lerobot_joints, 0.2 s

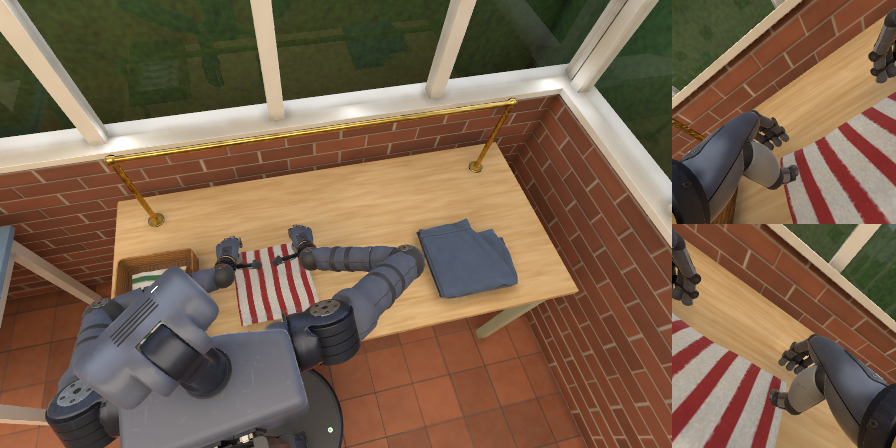R joints 43 56 -88 104 -8 -48 100, 516 -246 48, 24 7 -97, 97 -7 24, 40, tips 15 19 124, 21 74 126, 4 74 125, -12 74 121, -28 76 109. L joints 53 14 -97 86 -1 -62 96, 536 -51 49, 22 -12 -97, -96 12 -24, 39, tips 15 -20 124, 21 -74 125, 4 -74 125, -12 -74 122, -28 -76 109. Torso joints 811. Base. Camera -104 -151 1273, 46 -19 -87, -32 -95 3
{"right_j1.pos": 43.1, "right_j2.pos": 55.8, "right_j3.pos": -88.0, "right_j4.pos": 104.4, "right_j5.pos": -8.4, "right_j6.pos": -48.1, "right_j7.pos": 100.3, "right_grip.pos": 41, "right_thumb_x.pos": 15.2, "right_thumb_y.pos": 19.2, "right_thumb_z.pos": 123.9, "right_index_x.pos": 21.3, "right_index_y.pos": 74.1, "right_index_z.pos": 125.7, "right_middle_x.pos": 3.8, "right_middle_y.pos": 73.8, "right_middle_z.pos": 125.2, "right_ring_x.pos": -12.1, "right_ring_y.pos": 74.0, "right_ring_z.pos": 121.5, "right_little_x.pos": -27.9, "right_little_y.pos": 75.9, "right_little_z.pos": 109.1, "left_j1.pos": 52.7, "left_j2.pos": 14.0, "left_j3.pos": -97.4, "left_j4.pos": 86.0, "left_j5.pos": -0.7, "left_j6.pos": -62.2, "left_j7.pos": 96.1, "left_grip.pos": 41, "left_thumb_x.pos": 14.8, "left_thumb_y.pos": -20.0, "left_thumb_z.pos": 124.4, "left_index_x.pos": 20.9, "left_index_y.pos": -74.2, "left_index_z.pos": 125.2, "left_middle_x.pos": 3.7, "left_middle_y.pos": -74.1, "left_middle_z.pos": 124.9, "left_ring_x.pos": -12.5, "left_ring_y.pos": -74.2, "left_ring_z.pos": 121.5, "left_little_x.pos": -27.8, "left_little_y.pos": -76.4, "left_little_z.pos": 109.0, "t1.pos": 811.1, "forward.pos": 0.0, "left.pos": 0.0, "turn_left.pos": 0.0}

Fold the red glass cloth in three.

{"right_j1.pos": 42.3, "right_j2.pos": 53.9, "right_j3.pos": -87.9, "right_j4.pos": 100.7, "right_j5.pos": -10.0, "right_j6.pos": -46.4, "right_j7.pos": 101.4, "right_grip.pos": 41, "right_thumb_x.pos": 15.2, "right_thumb_y.pos": 19.3, "right_thumb_z.pos": 123.9, "right_index_x.pos": 21.3, "right_index_y.pos": 74.0, "right_index_z.pos": 125.8, "right_middle_x.pos": 3.7, "right_middle_y.pos": 74.5, "right_middle_z.pos": 124.9, "right_ring_x.pos": -12.2, "right_ring_y.pos": 73.8, "right_ring_z.pos": 122.1, "right_little_x.pos": -27.3, "right_little_y.pos": 76.0, "right_little_z.pos": 109.8, "left_j1.pos": 51.8, "left_j2.pos": 12.9, "left_j3.pos": -97.8, "left_j4.pos": 82.2, "left_j5.pos": -1.9, "left_j6.pos": -59.6, "left_j7.pos": 97.1, "left_grip.pos": 41, "left_thumb_x.pos": 14.7, "left_thumb_y.pos": -20.1, "left_thumb_z.pos": 124.4, "left_index_x.pos": 20.9, "left_index_y.pos": -74.3, "left_index_z.pos": 125.1, "left_middle_x.pos": 3.8, "left_middle_y.pos": -74.2, "left_middle_z.pos": 124.9, "left_ring_x.pos": -12.5, "left_ring_y.pos": -74.2, "left_ring_z.pos": 121.5, "left_little_x.pos": -27.7, "left_little_y.pos": -76.5, "left_little_z.pos": 109.0, "t1.pos": 812.1, "forward.pos": 0.0, "left.pos": 0.0, "turn_left.pos": 0.0}
